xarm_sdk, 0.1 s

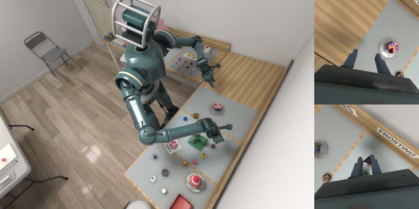R 598 -198 144, 38 27 -88, 60 -80 2, 23. L 440 210 145, 44 8 -89, 17 -98 0, 52. Base. Camera 556 -643 1024, -38 47 -79, 88 46 -15
right.set_servo_cartesian([598.0, -198.3, 143.6, 178.8, -27.8, 37.5])
right.set_gripper_position(178)
left.set_servo_cartesian([440.3, 210.2, 145.0, 180.0, -26.7, 10.0])
left.set_gripper_position(402)
base.move(0.0, 0.0, 0.0)

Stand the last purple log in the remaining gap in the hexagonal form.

right.set_servo_cartesian([581.6, -146.0, 143.5, 179.3, -28.0, 34.2])
right.set_gripper_position(141)
left.set_servo_cartesian([414.2, 239.4, 153.0, 180.3, -26.6, 7.6])
